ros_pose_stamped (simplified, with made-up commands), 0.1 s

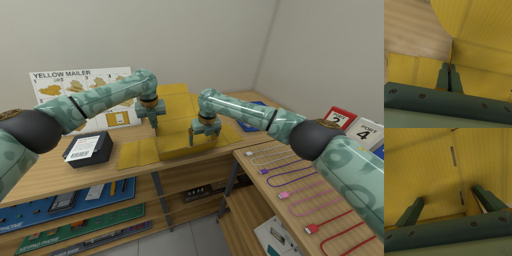R 637 -53 16, 12 4 -99, 29 -96 0, 107. L 679 169 73, 19 7 -98, 30 -95 -1, 3. Base. Head 0 37. Camera 207 0 412, 80 0 -60, 0 -100 0
right_pose: {position: {x: 0.6372, y: -0.0530, z: 0.0157}, orientation: {x: -0.987, y: -0.147, z: -0.061, w: 0.009}}
right_gripper: {position: 0.1066}
left_pose: {position: {x: 0.6787, y: 0.1692, z: 0.0729}, orientation: {x: -0.984, y: -0.149, z: -0.101, w: 0.021}}
left_gripper: {position: 0.0032}
base: {forward: 0.0000, left: 0.0000, turn_left: 0.000}
head: {pan: -0.002, tilt: 0.649}

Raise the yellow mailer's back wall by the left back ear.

right_pose: {position: {x: 0.6366, y: -0.0489, z: 0.0021}, orientation: {x: -0.988, y: -0.140, z: -0.061, w: 0.009}}
right_gripper: {position: 0.1076}
left_pose: {position: {x: 0.6545, y: 0.1590, z: 0.0662}, orientation: {x: -0.986, y: -0.143, z: -0.084, w: 0.010}}
left_gripper: {position: 0.0041}
base: {forward: 0.0000, left: -0.0001, turn_left: 0.000}
